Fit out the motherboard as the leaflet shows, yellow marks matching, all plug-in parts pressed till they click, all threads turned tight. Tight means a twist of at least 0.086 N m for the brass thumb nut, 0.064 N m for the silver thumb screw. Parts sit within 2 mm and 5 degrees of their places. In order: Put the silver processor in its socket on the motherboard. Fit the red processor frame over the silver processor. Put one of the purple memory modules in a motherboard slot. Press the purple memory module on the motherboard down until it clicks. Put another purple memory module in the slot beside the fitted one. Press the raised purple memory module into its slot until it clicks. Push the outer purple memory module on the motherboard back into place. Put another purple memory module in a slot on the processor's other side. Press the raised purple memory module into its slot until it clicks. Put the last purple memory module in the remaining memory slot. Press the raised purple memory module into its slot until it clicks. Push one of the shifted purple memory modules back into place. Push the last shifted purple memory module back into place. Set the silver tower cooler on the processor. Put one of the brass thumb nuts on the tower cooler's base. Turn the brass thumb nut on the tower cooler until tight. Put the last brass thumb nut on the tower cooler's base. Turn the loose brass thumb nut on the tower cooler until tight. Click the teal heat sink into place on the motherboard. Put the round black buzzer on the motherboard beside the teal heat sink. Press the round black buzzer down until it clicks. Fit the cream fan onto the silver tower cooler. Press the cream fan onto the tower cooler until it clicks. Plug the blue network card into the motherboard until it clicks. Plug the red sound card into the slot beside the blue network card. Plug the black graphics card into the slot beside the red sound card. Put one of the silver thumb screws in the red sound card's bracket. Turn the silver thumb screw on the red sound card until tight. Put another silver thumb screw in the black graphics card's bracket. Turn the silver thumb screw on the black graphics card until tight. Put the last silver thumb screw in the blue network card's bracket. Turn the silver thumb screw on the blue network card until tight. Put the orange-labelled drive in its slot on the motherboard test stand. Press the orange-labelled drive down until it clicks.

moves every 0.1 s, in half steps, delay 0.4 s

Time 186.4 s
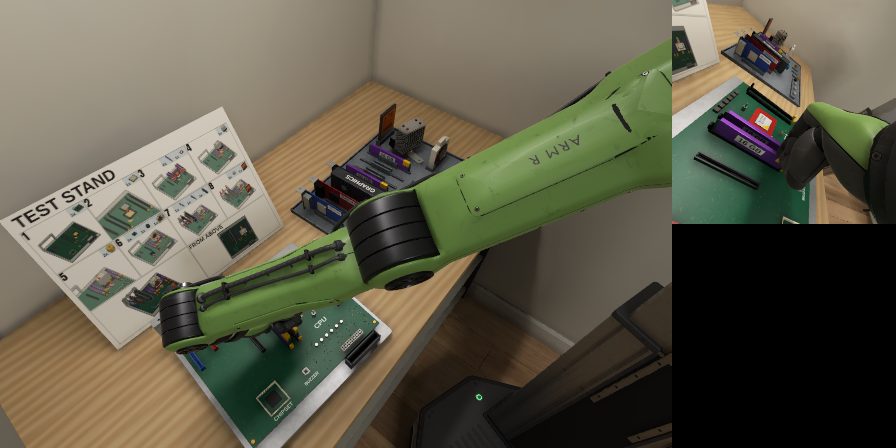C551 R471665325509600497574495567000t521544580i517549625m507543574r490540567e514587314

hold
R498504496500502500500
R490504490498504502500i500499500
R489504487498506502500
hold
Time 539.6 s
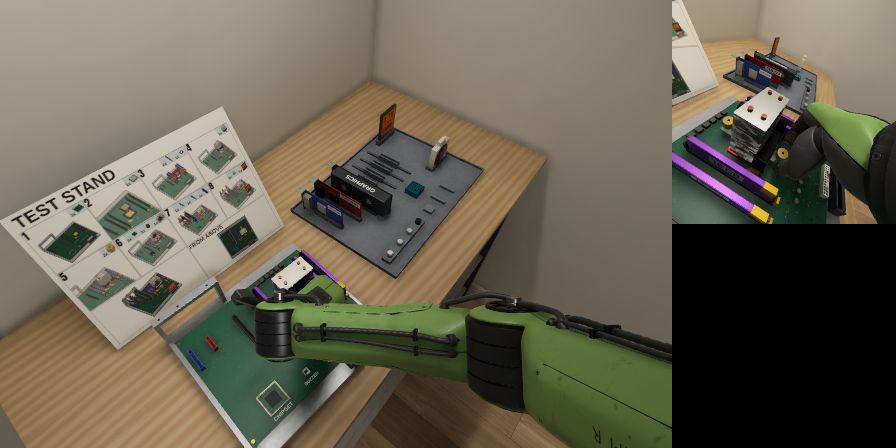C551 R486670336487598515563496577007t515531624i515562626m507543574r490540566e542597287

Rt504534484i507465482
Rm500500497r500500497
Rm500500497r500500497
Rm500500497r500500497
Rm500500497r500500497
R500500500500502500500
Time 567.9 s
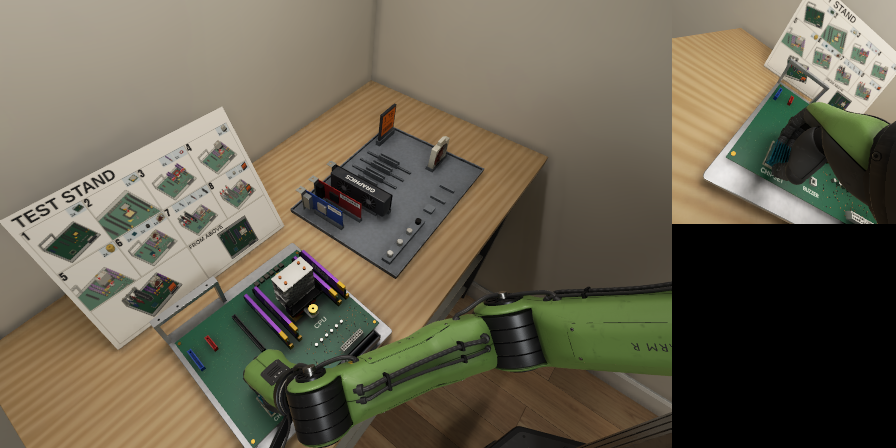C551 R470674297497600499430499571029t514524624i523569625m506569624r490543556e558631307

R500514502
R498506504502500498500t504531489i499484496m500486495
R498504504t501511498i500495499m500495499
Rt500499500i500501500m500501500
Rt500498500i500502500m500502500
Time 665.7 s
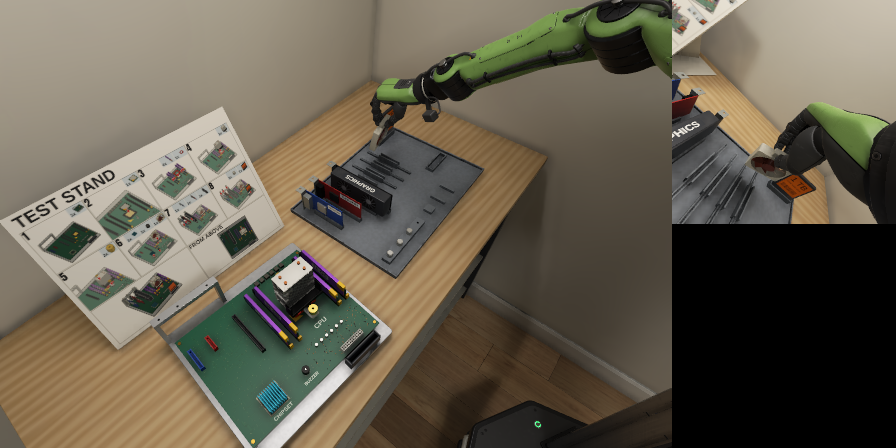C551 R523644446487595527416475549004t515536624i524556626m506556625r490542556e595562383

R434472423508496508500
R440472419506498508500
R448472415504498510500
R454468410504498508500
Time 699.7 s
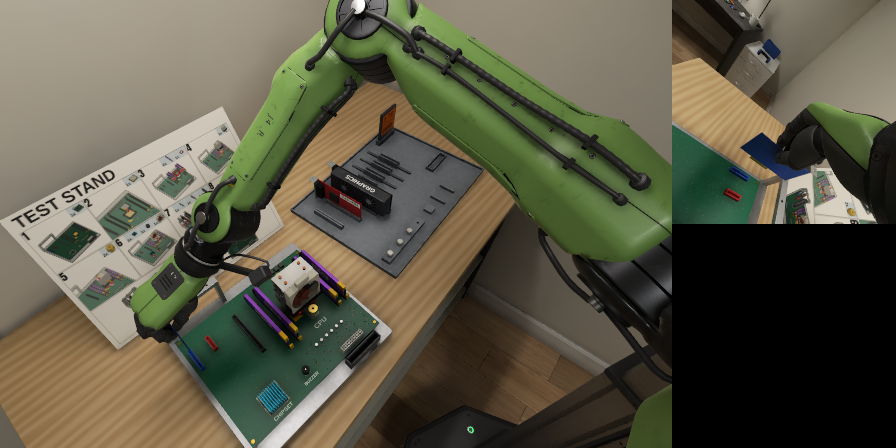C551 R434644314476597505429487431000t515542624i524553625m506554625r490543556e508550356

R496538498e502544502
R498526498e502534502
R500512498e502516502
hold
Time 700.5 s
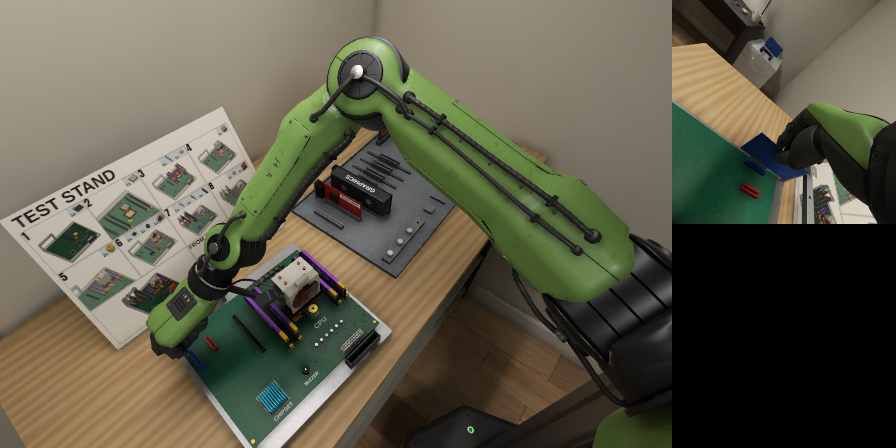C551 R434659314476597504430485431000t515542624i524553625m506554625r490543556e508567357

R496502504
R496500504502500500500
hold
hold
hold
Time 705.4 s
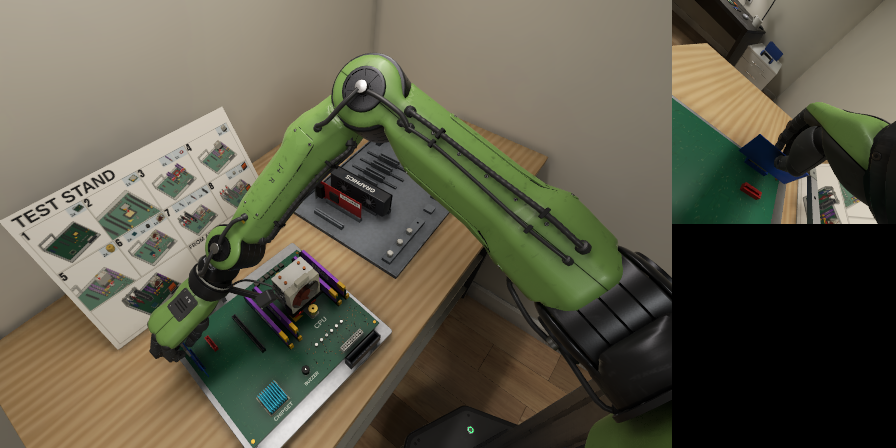C551 R432661314474597500432482429007t515535624i523557625m507558624r490542557e510572358

Rr500500502
hold
hold
R500492500e500492500
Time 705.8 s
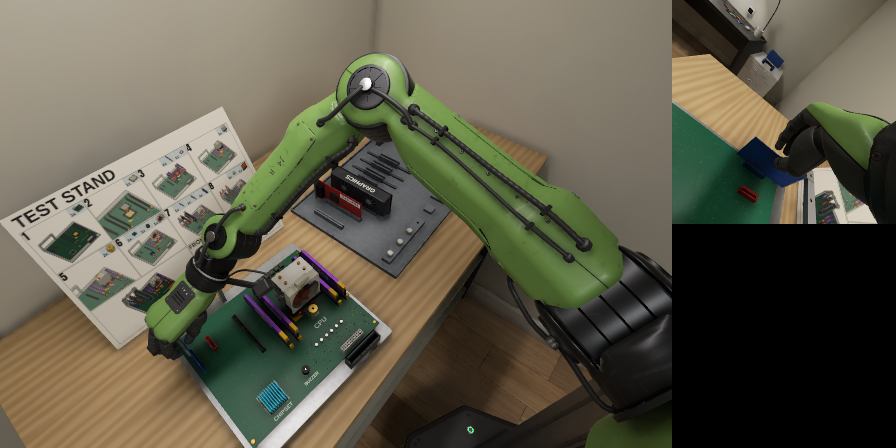C551 R432659314476597496434480427010t515534624i524559626m507559625r490540564e511573359

R500478500e500480500
R502464500e502466502
R502454498e502458502
R502444498e502454502
R502444500e502454500
R502448502e500454500
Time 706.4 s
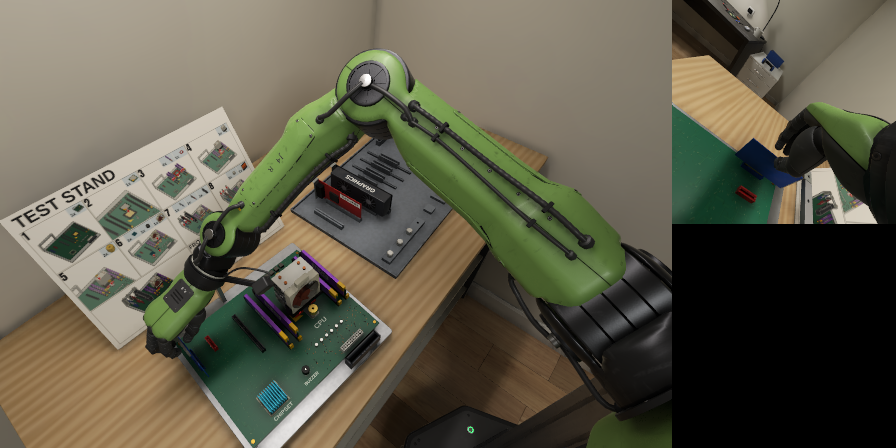C551 R432657314476597496434481428010t515534624i523559626m507559625r490540566e511571359

R504450502e500456500
R504450500e500456500
R504450500e500456500
R504450500e500456500
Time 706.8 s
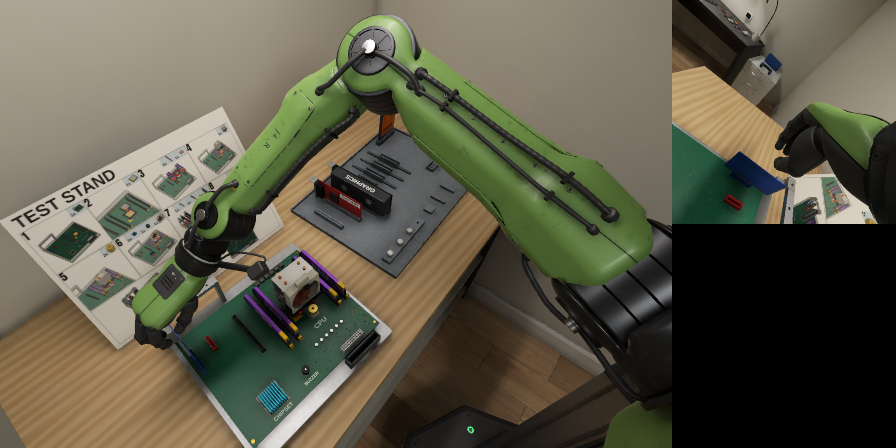C551 R432646314476597495434480427010t515534624i523559626m507559625r490540566e511561359

R504452502e500456500
R504454502e500456502
R504462502e500458502
R504474500e500470502
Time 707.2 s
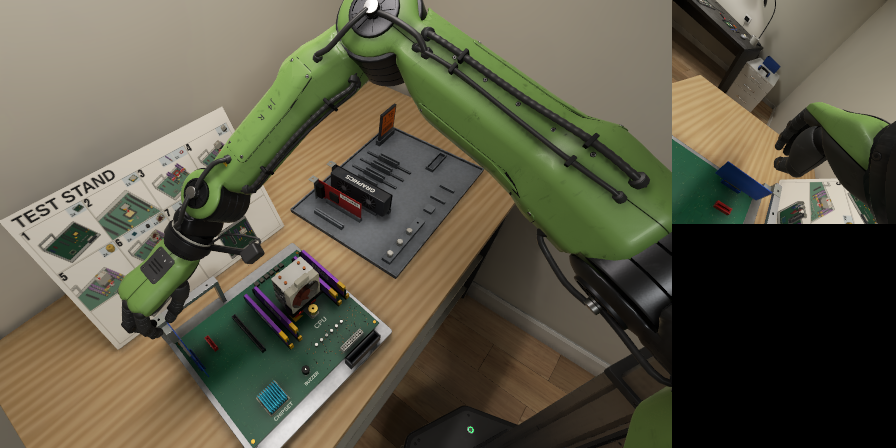C551 R432636314476597495434480427010t515534624i523559626m507559625r490540566e511551359

hold
hold
hold
hold
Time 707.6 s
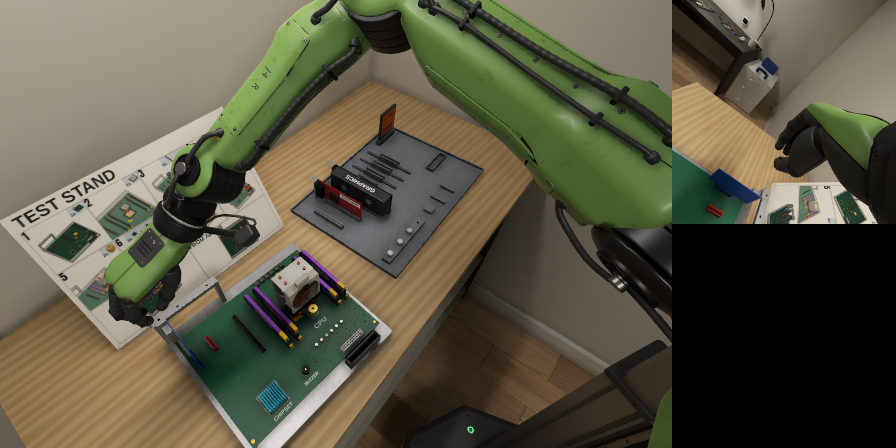C551 R432627314476597495434480427010t515534624i523559626m507559625r490540566e511541359

hold
R510522535494496494500t500498500i500502500m500502500
R523546571491494488500
R532556590489492485500m500502500
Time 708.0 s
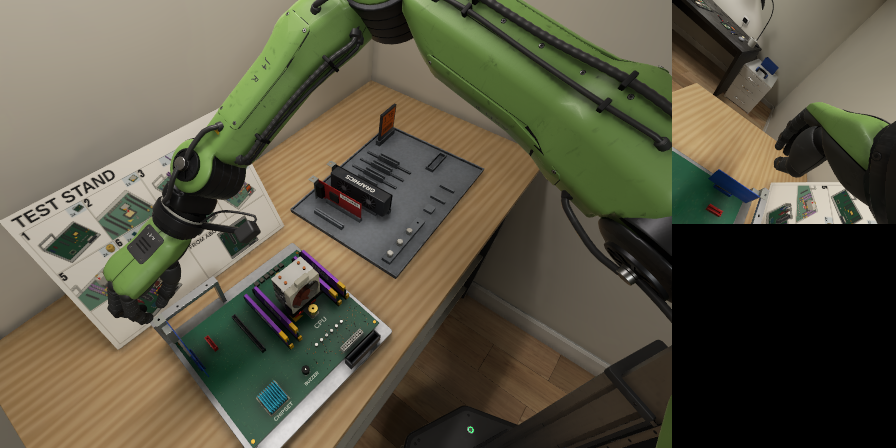C551 R432626314476597496434480428010t515534624i523559626m507559625r490540566e511540359

R538548590491490488500
R542540588492488490500
R546534586492486490500
R550528587494486492500
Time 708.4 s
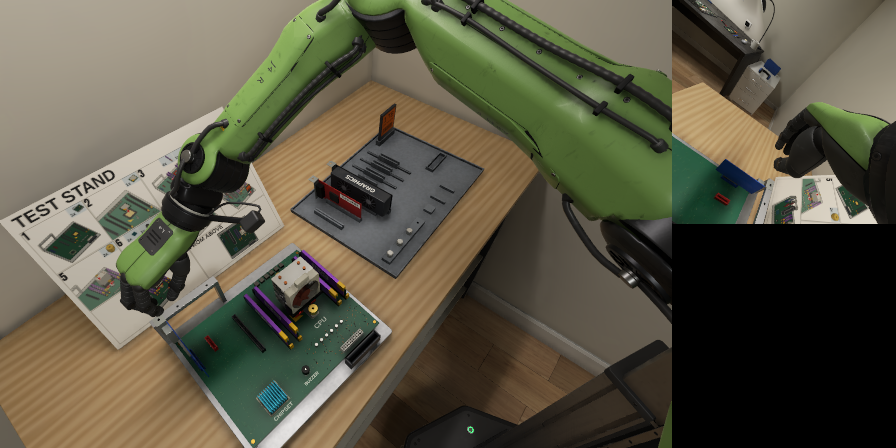C551 R435630321481598492435481427013t515533624i523561626m507560625r490540566e513545363

R550524589496486494500
R552518591500486496500
R556516589500488498500
R556510587502490500500
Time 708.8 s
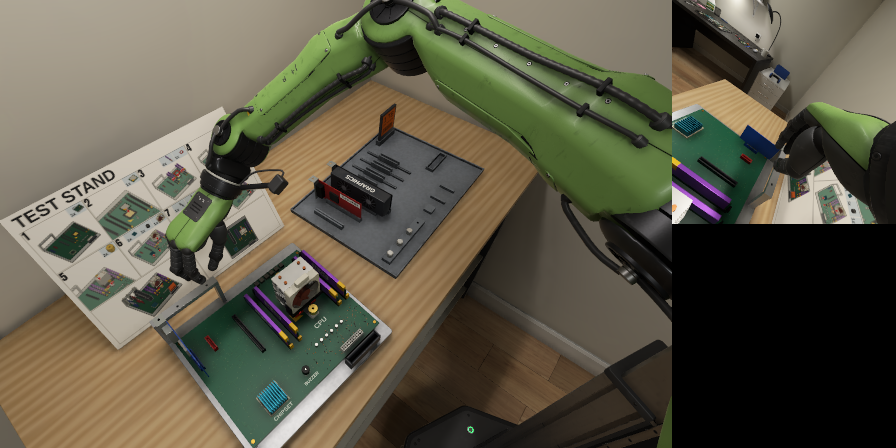C551 R444640340490598483440481423014t515532624i523561626m507561625r490540566e519555368

R558510587504492500500
R558512587506496502500
R558512585508498502500
R562514583508500502500
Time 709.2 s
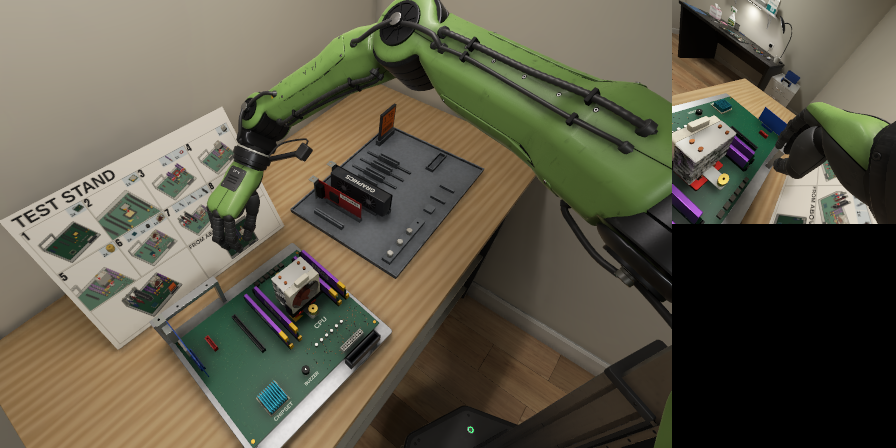C551 R455644359494598480447480417014t515532624i524561626m507561625r490540566e523561371

R564514581510504502500
R564516577510506502500
R566516575510506500500
R570520575512508501500
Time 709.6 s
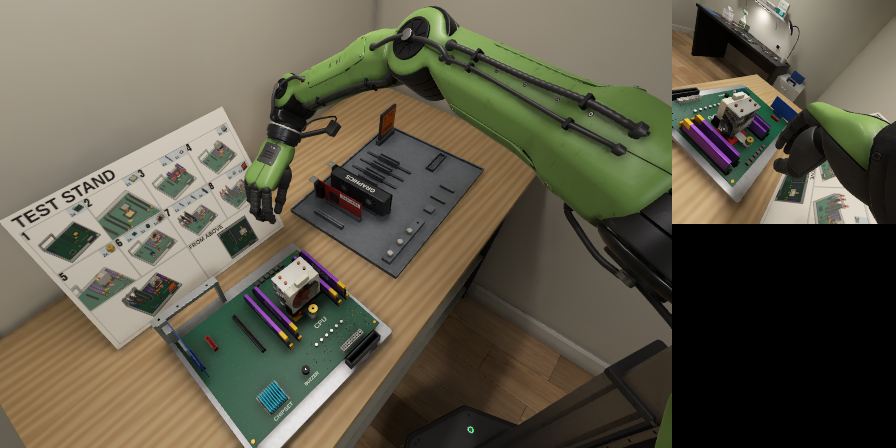C551 R467647378493598483451482415014t515532624i524561626m507561625r490540566e529566373

R571524571514510501500
R567536561516512501500
R560544549516510503500
R537532528512506503500
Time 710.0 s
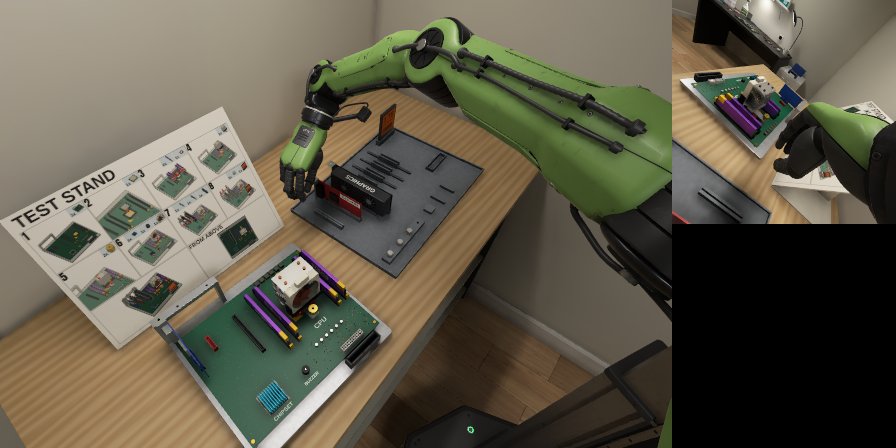C551 R481650395490599490448486416014t515532624i524561626m507561625r490540566e535571375

R512512511
hold
hold
hold
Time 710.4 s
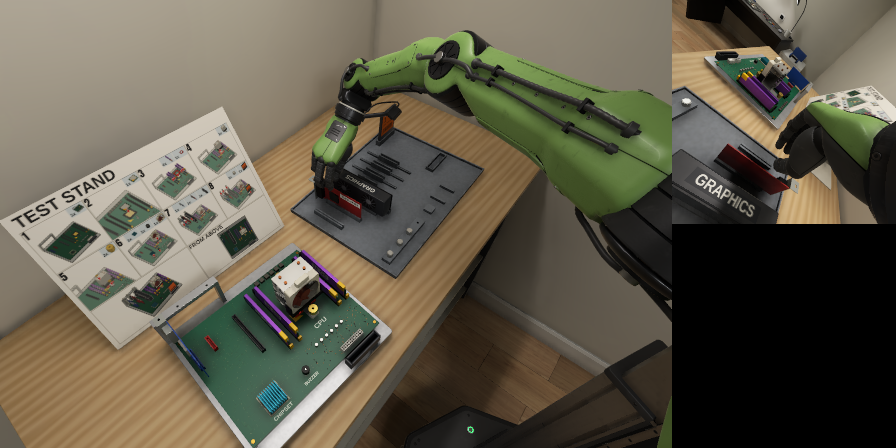C551 R496657409489599501442494419014t515532624i524561626m507561625r490540566e543576377

hold
R500512500502504498500
R500524498504506496500
R500530498506504500500
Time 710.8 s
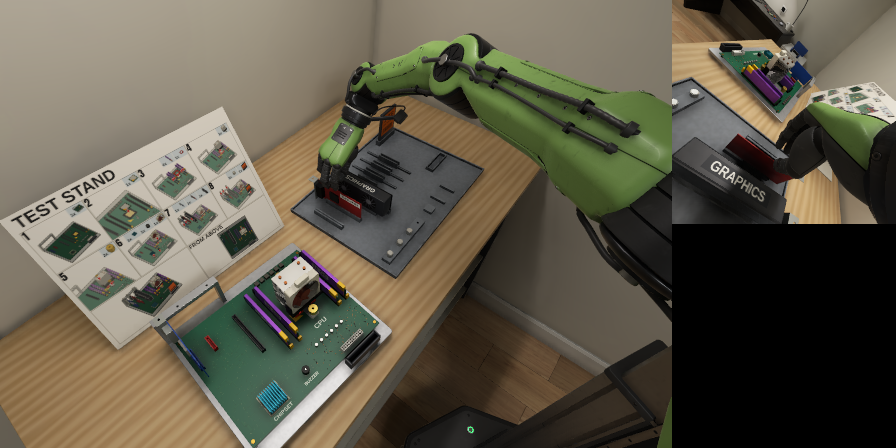C551 R497659410488599504441496419014t515532624i524561626m507561625r490540566e544576377

R500530500508502504500
R500526500506502506500
R500518498506502504500
R500510498
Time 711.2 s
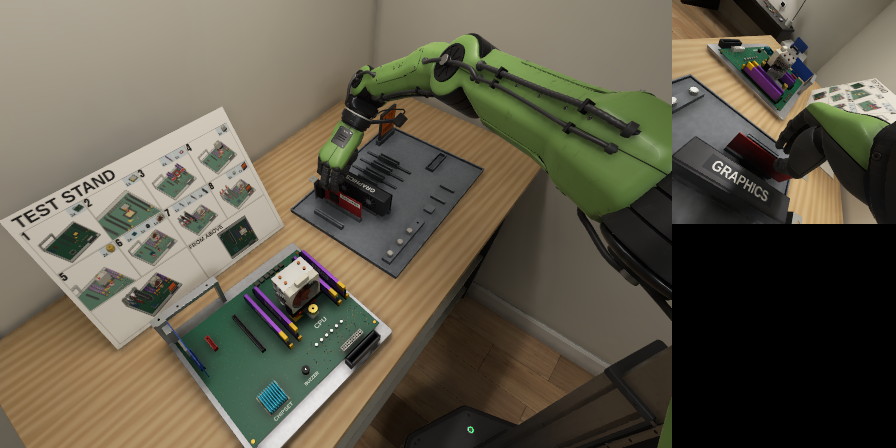C551 R497661410490599506439498421014t515532624i524561626m507561625r490540566e545576377

R500504498502500502500
R502502500
hold
hold
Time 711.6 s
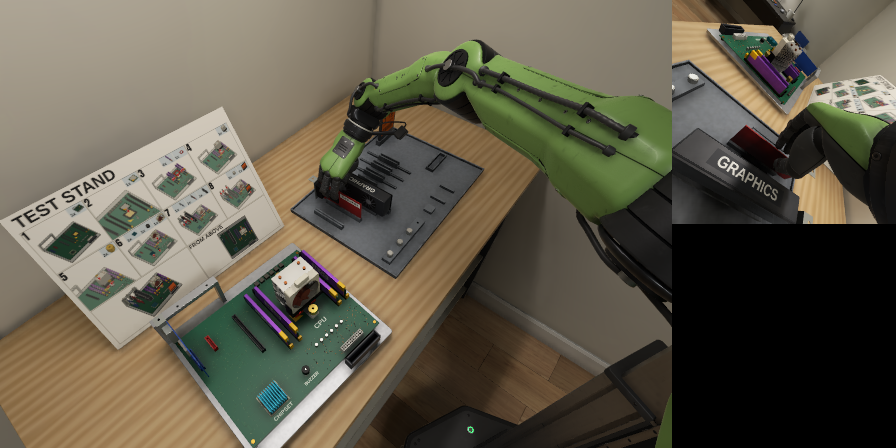C551 R497667410487599510438499422014t515532624i524561626m507561625r490540566e547578377

Rt500504500i500495500m500495500
Rt500505500i500494500
Rt500505500i500494500m500494500
Rt500505500i500493500m500494500
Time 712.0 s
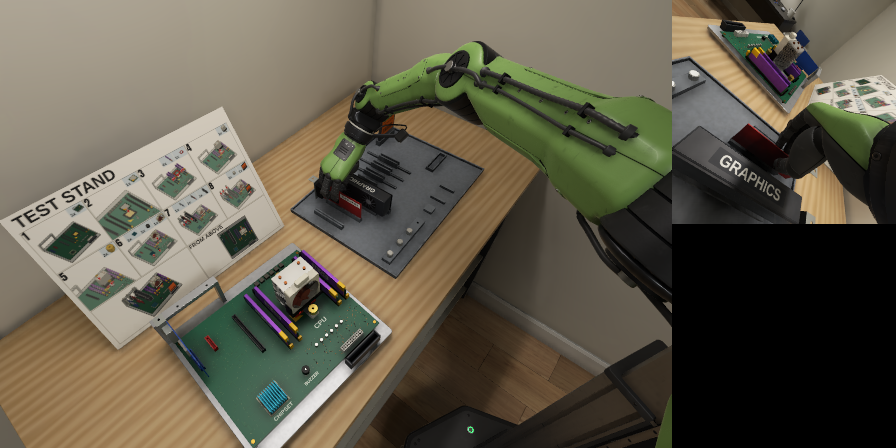C551 R497668410486598511438500421014t515532624i524561626m507561625r490540566e547579377

Rt500504500m500494500
Rt500504500i500497499
Rt501504498i499496498m499498498
Rt501510496i499495498m499496497r500500498
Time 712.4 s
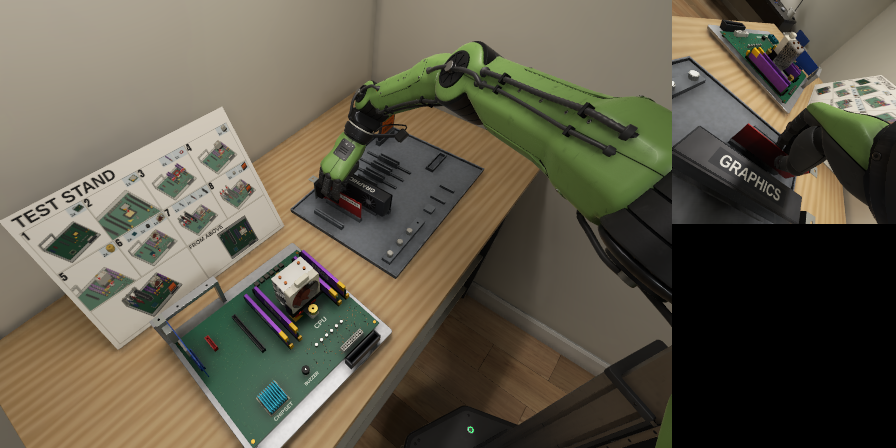C551 R497668410486598511438500422005t515536624i524556626m507556626r490540566e547579377

Rt502512495r500500497
Rt502513496i499496499m500496499r500500497
Rt502514496r500500497
Rt501513496r500500497
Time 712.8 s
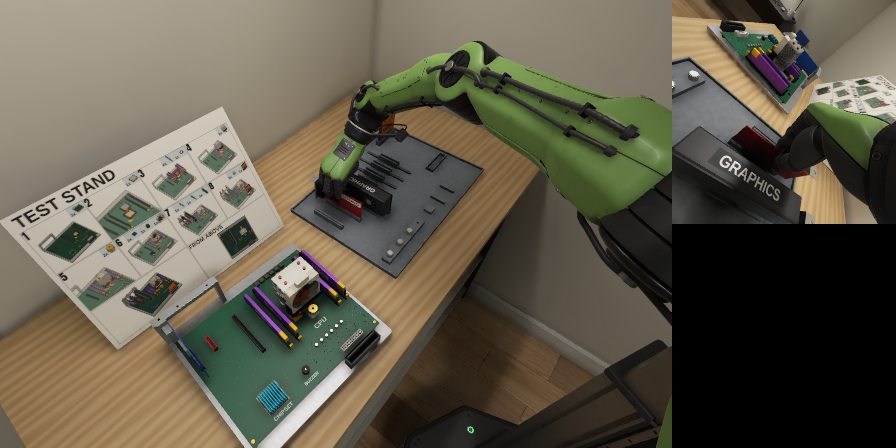C551 R497667410486598511438499422000t515537625i524551626m507552626r490540566e547579377

Rt501512496r500500497
Ri499494498r500501497
R500490500r500501497e500488500
R500474498e500472500
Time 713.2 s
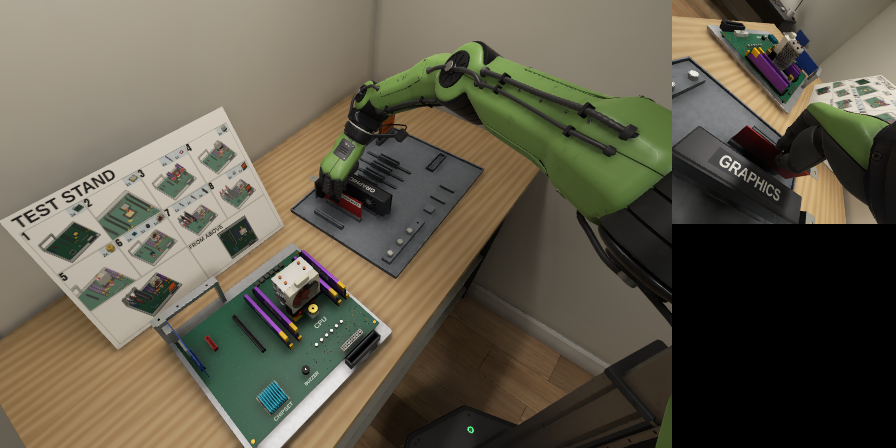C551 R497668410486598511438499422000t515539624i524551626m506551625r490540562e547579377

R500464498e500462500
R500466498m499495497r500501499e500466500
R502480498t501513495m499494496e500480500
Rt502515495i498494498m499493496r500501499
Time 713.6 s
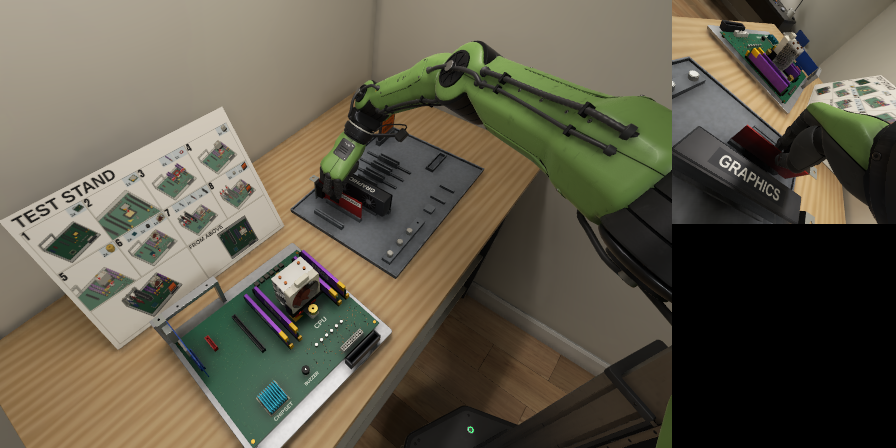C551 R497667410486598511438499422000t515539624i525551626m507551626r490541558e547578377

Rt502516494r500501499
hold
Ri497493497
R498496500
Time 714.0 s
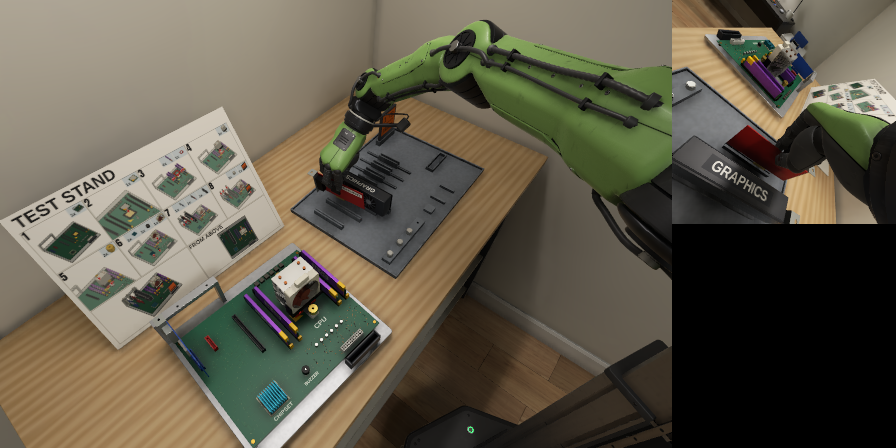C551 R497661410486598511438500422000t515539624i525550626m506552625r490542557e547571377

R488474495492504496500
R475440489478508491500
R459422476473506489500
R448424463474502491500
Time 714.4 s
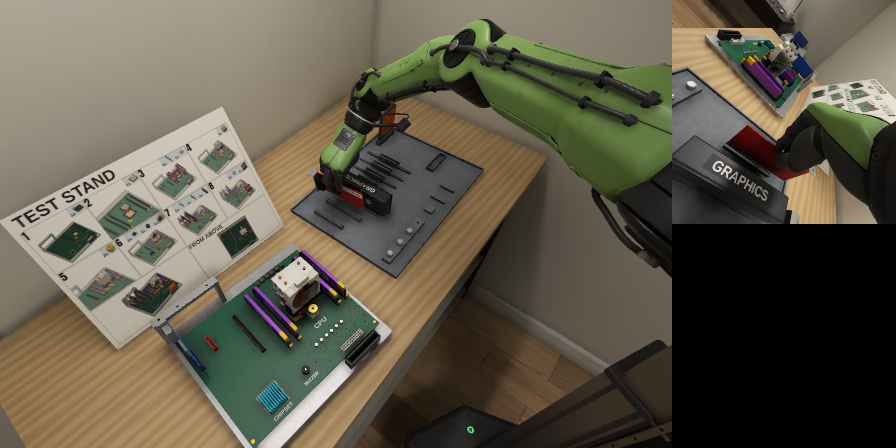C551 R497661410486598511438500422000t515539624i524550626m506552625r490543556e547571377

R438432451478496493500
R435440443482494495500
R431446437484492495500
R431454435488492495500
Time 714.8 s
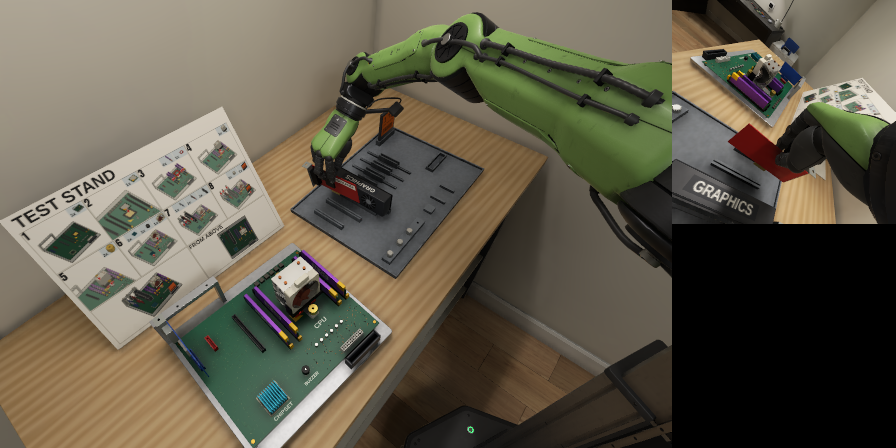C551 R492651407491600499435493424000t514540624i524551626m506552625r490543556e542568377

R431460431492490498500
R431466427494492500500
R432474423496494500500
R434480421498494502500
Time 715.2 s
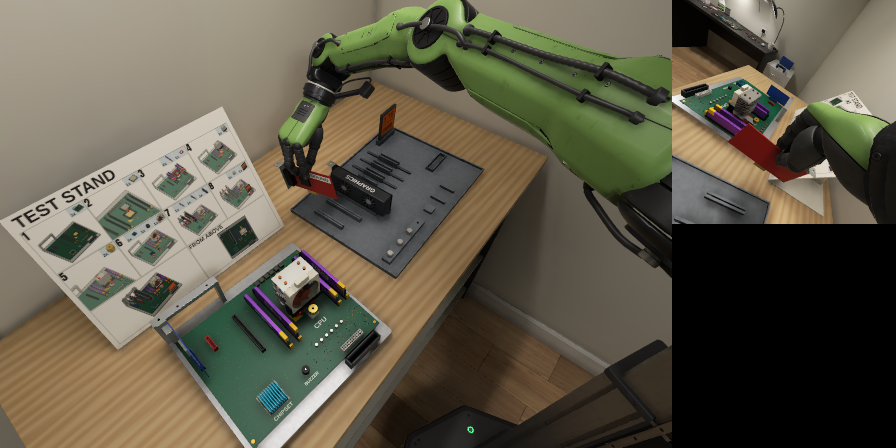C551 R479638395496599485437486423000t514540624i524551626m506552625r490543556e533563375

R434486417500496504500
R438492413502498504500
R442498411504500506500
R446502409506504508500
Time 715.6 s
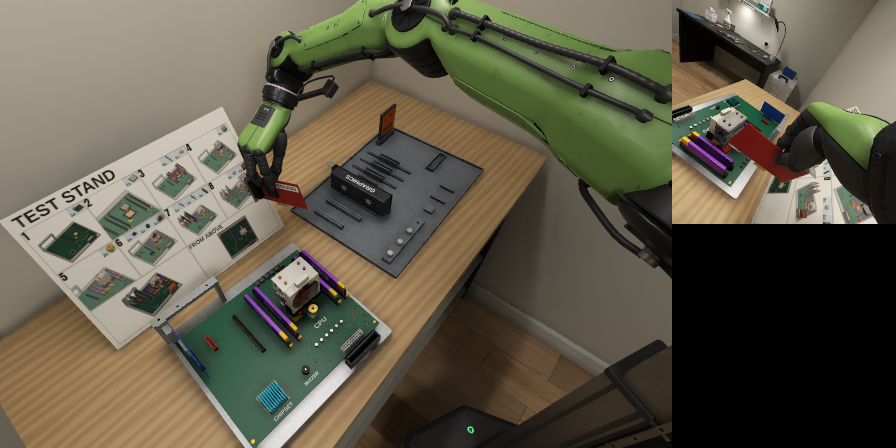C551 R464631380500598480442483420000t514540624i524551626m506552625r490543556e526556372

R452508410508506510500
R460510412508508510500
R468510416507510512500
R476508421507512512500
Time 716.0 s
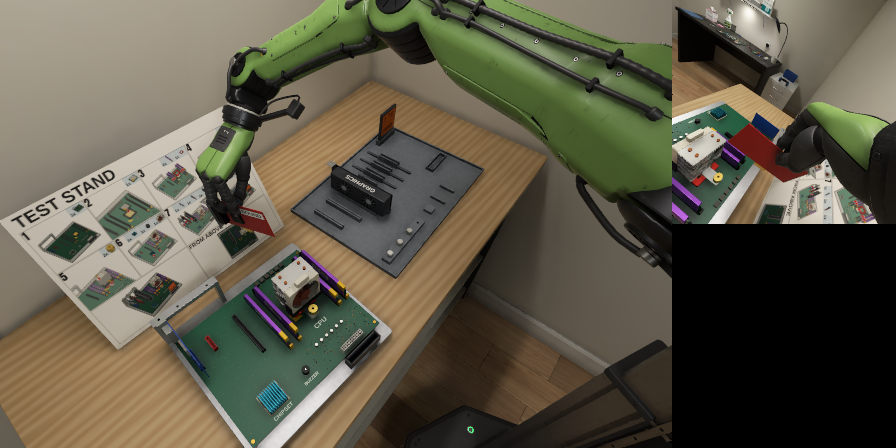C551 R451629362497598482444483419000t514540624i524551626m506552625r490543556e520550369

R481508429507512512500
R489506433507514512500
R495506440507514512500
R499502444507514512500
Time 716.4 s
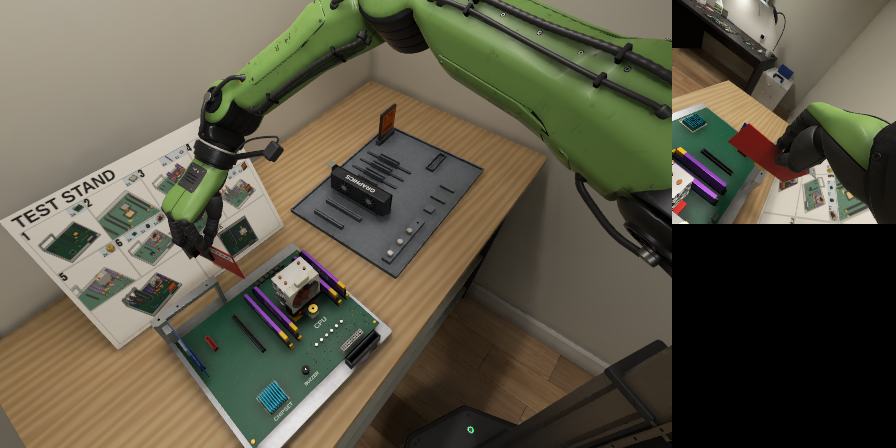C551 R442631343490599487441484421000t514540624i524551626m506552625r490543556e517546366

R504502450510516510500
R508500456510516510500
R507500472508512506500
hold
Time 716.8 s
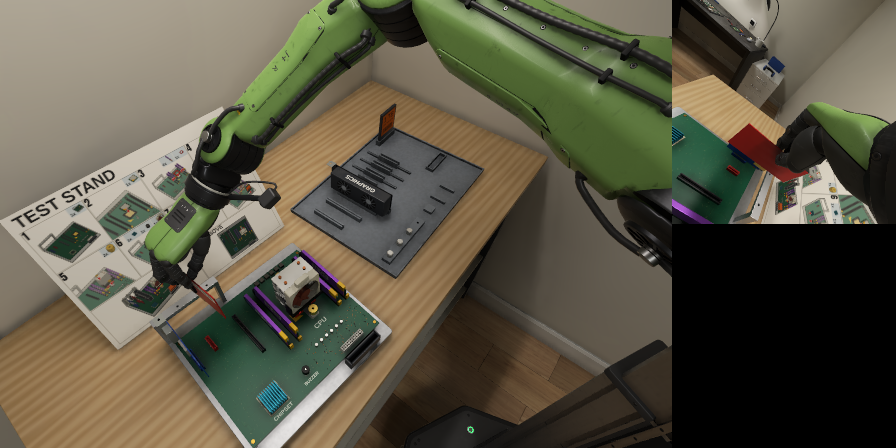C551 R439632329481598495435483426000t514540624i524551626m506552625r490543556e516543366

hold
R500500500500500502500
hold
hold
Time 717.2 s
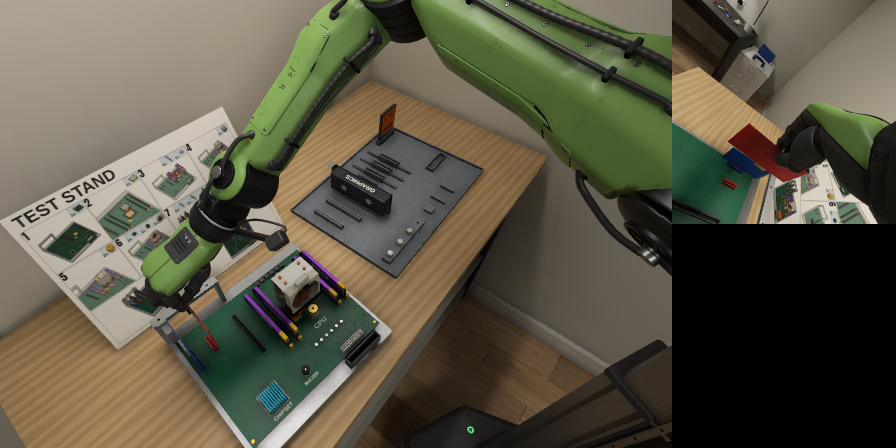C551 R439632320474597503428483432000t514540624i524551626m506552625r490543556e515542365

Ri499493498m500492496
R500506500
R500518500e500518500
R500532500e498532498
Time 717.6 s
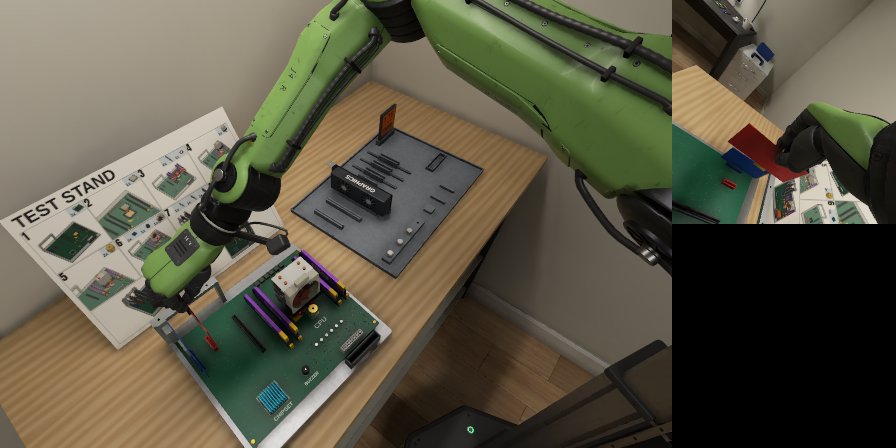C551 R440632320474596504428483433000t514540624i524551626m506552625r490543556e515542365

R500546500e498540498
R500556500e498546500
R498554498e498546500
R496552496e498544500
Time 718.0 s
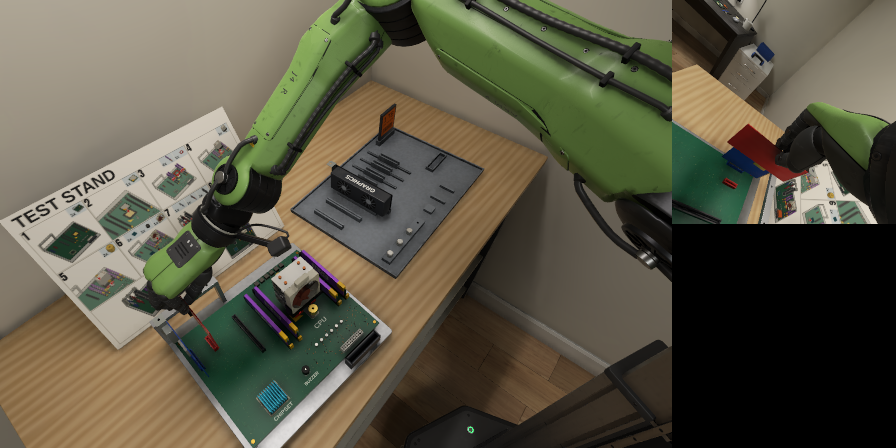C551 R440634320473596504428483433000t515539624i525551626m507552625r490543556e515544365

R496550496e498544498
R496550498e500544500
R496550498e500544500
R496542498e498542498
